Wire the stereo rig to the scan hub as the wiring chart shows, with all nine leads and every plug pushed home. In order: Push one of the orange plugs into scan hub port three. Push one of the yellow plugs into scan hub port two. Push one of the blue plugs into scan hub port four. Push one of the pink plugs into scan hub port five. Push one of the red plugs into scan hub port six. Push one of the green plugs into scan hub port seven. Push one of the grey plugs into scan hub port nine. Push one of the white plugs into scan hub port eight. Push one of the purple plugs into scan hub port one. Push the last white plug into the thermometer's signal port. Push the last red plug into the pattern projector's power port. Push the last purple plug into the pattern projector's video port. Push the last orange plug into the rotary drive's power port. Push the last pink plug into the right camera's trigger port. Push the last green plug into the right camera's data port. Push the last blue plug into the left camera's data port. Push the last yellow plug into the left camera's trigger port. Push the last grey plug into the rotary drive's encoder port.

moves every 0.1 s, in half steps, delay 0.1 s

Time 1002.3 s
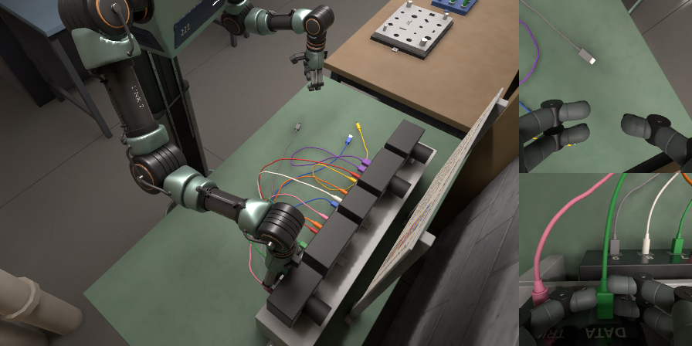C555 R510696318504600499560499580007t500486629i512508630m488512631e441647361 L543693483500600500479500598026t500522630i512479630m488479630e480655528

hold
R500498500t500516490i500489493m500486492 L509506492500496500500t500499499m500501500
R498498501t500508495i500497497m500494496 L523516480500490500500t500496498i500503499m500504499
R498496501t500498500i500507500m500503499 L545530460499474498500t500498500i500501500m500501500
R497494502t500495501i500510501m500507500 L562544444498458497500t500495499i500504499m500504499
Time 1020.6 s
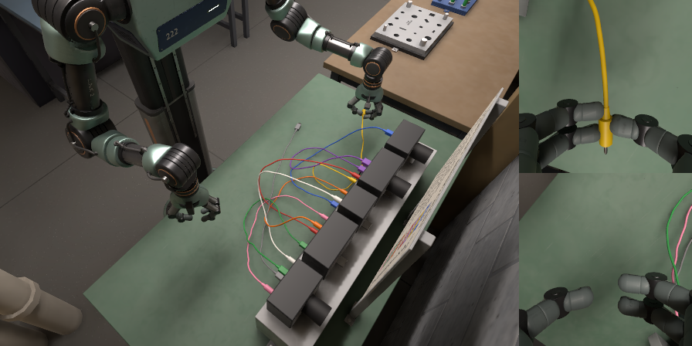C555 R456693352500600500598500518021t500481630i512519630m488518631e391655393 L592715467505600501408504539005t500512628i512491630m488489631e522649509

L491438479501566502500
L488442474501564502500
L484446465500564500500
L483448461502564499500
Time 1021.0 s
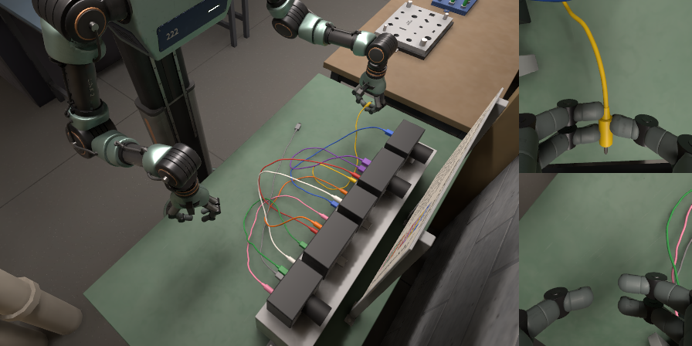C555 R456693352500600500598500518021t500481630i512519630m488518631e391655393 L590702463505600499438504578005t500512628i512491630m488489631e523648511

L483452456503564501500
L482456455501564502500
L478468450500566500500
L478480445500564500500
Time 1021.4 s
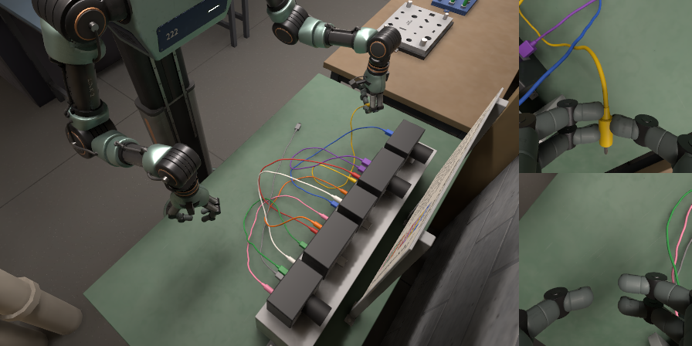C555 R456693352500600500598500518021t500481630i512519630m488518631e391655393 L586692452504600497482503598005t500512628i512491630m488489631e523649504

L474486440500566500500
L475488437502566499500
L474492433502566499500
L478498428500562500500
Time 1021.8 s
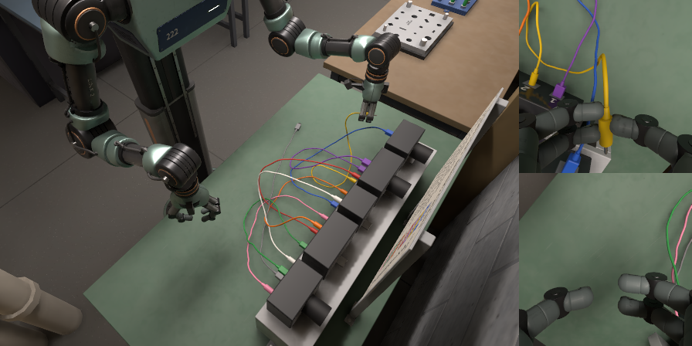C555 R456693352500600500598500518021t500481630i512519630m488518631e391655393 L581690439503600496532503595005t500512628i512491630m488489631e520651492

L493514425500554500500
L509526427500544500500
L516528448499526498500
L517522472
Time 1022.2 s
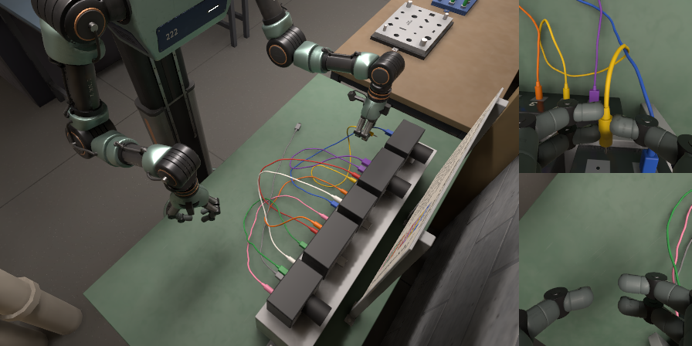C555 R456693352500600500598500518021t500481630i512519630m488518631e391655393 L581694423501600496564503577005t500512628i512491630m488489631e519650476

L510510493
hold
L498498504
L498498501500500500500
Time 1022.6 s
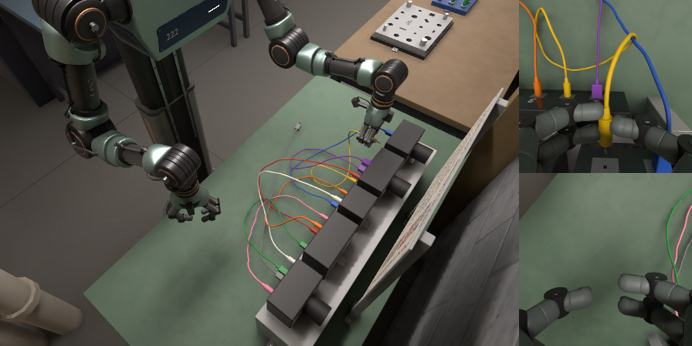C555 R456693352500600500598500518021t500481630i512519630m488518631e391655393 L583696421502600495565503576005t500512628i512491630m488489631e520648473

hold
hold
hold
hold
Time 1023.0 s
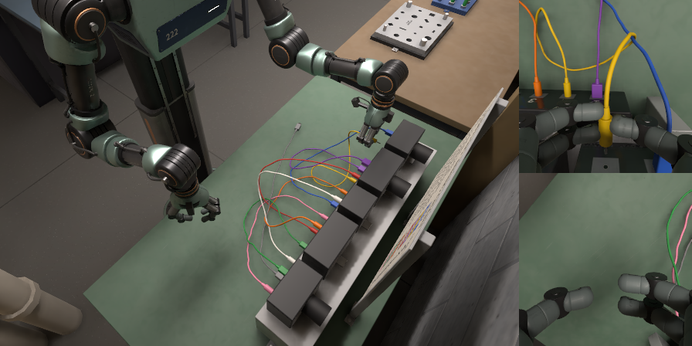C555 R456693352500600500598500518021t500481630i512519630m488518631e391655393 L583696421501600495565502576005t500512628i512491630m488489631e520648472

hold
L503498498499502498500
L510498493
L513498491
L513498491
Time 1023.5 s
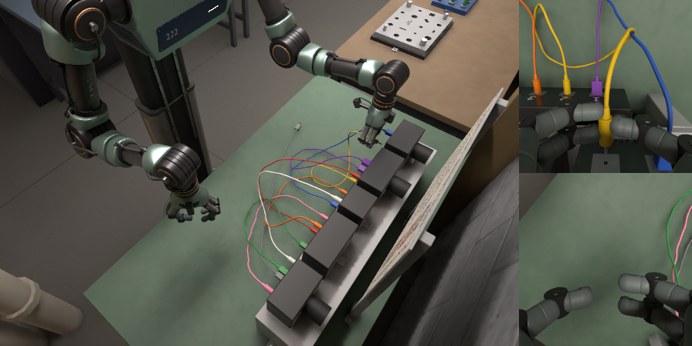C555 R456693352500600500598500518021t500481630i512519630m488518631e391655393 L584696420502600495566502575005t500512628i512491630m488489631e521647472

L511498491
L509498492
L512496492
L513496491
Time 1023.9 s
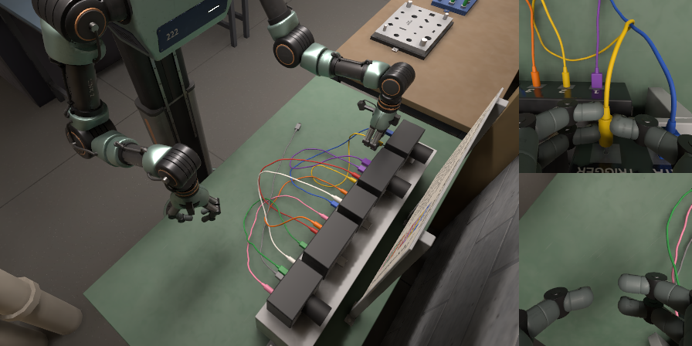C555 R456693352500600500598500518021t500481630i512519630m488518631e391655393 L587696417502600495566502575005t500512628i512491630m488489631e523645469

L516494487
L517494486
L519492485
L522490483
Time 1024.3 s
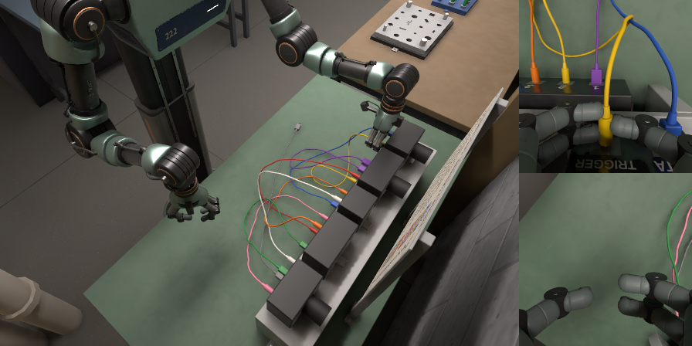C555 R456693353500600500598500518021t500481630i512519630m488518631e391655393 L589696416501600496566502575005t500512628i512491630m488489631e526643467

L519492485t500487492i500512493m500513492
L517492486
L512492489
L507494496
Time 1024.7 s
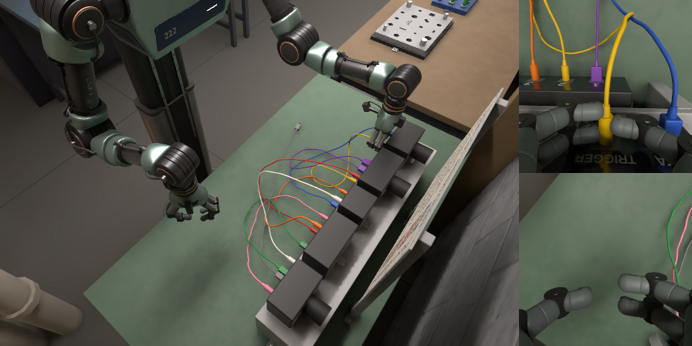C555 R455693353500600499598500518021t500481630i512519630m488518631e391655393 L590696416501600496566502575005t500512628i512491630m488489631e527642466

L503496498
L500498500
L500498500
hold
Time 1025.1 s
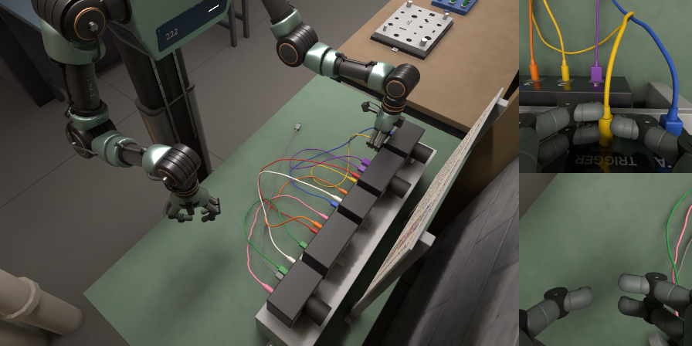C555 R456693352500600500598500518021t500481630i512519630m488518631e391655393 L589696416502600495566502575005t500512628i512491630m488489631e526643467

hold
L500498500t500488493i500510494m500512493
Lt500495497i500503497m500504496
L498496501t500504501i500494500m500496499
L497494502t500507502i500492501m500493500
L492484506500498500500t500507502i500492501m500494500
L484474513500492500500i500495501
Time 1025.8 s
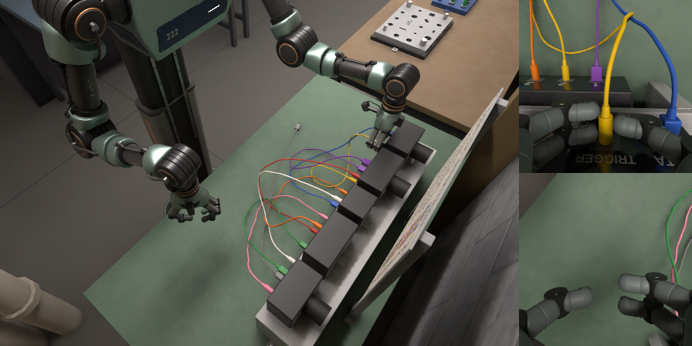C555 R456693352500600500598500518021t500481630i512519630m488518631e391655393 L589695416502600495566502575014t500517629i512485630m488485630e525644468

L461466531500476500500t500501500i500498500
L441466549500460500500
L432480560499448503500
L430500564499438503500
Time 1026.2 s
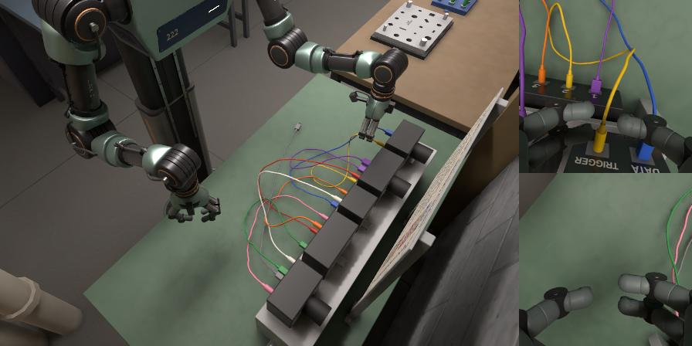C555 R456693352500600500598500518021t500481630i512519630m488518631e391655393 L580689423504600495548503588020t500519630i512482631m488482630e519649473

L433516562499434503500
L436524559499432503500
L438530558501434502500
L439534560501434502500
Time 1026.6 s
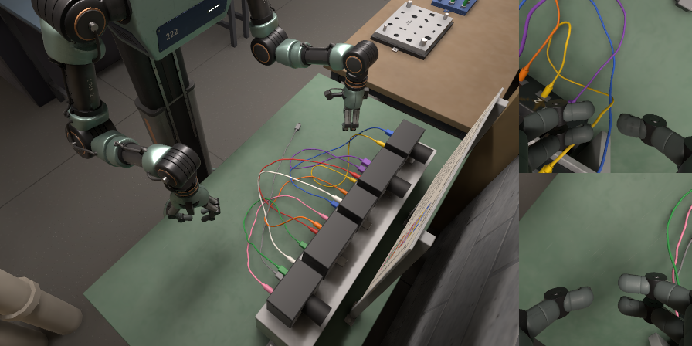C555 R456693352500600500598500518021t500481630i512519630m488518631e391655393 L566693437504600496499504600020t500519630i512482631m488482630e506656486

L441538559498432501500
L441544556498432501500
L445550554498432501500
L448554552498432501500
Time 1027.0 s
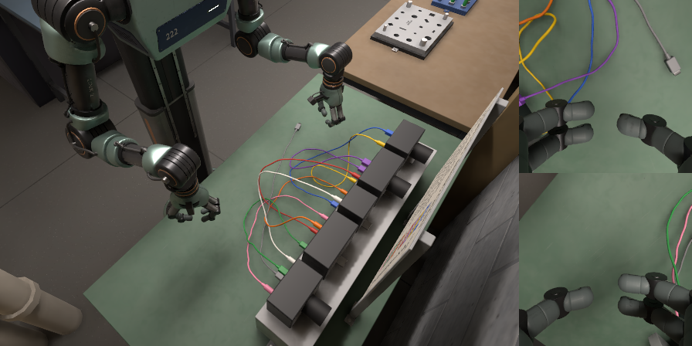C555 R456693352500600500598500518021t500481630i512519630m488518631e391655393 L553702449505600498450504587020t500519630i512482631m488482630e493658500

L447560550500434500500
L445564551500438500500
L443566555499448498500
L445562554499462498500
